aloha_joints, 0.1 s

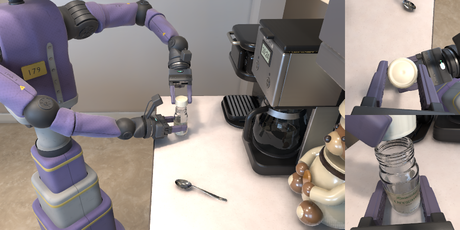R joints 54 -16 -100 45 -112 -14 -7, 362 269 957, 37 91 -18, 93 -37 0, 41. L joints -35 85 23 109 -64 34 133, 363 275 1042, 57 -51 -64, -67 -74 0, 38. Torso joints 453. Camera 861 -275 1491, -58 59 -56, 72 70 0
[-0.614, 1.492, 0.394, 1.894, -1.110, 0.595, 2.329, 0.56, 0.946, -0.271, -1.743, 0.779, -1.952, -0.239, -0.121, 0.60, 0.453]

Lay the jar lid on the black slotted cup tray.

[-0.613, 1.489, 0.397, 1.895, -1.114, 0.600, 2.332, 0.00, 0.946, -0.271, -1.742, 0.781, -1.951, -0.239, -0.122, 0.46, 0.453]
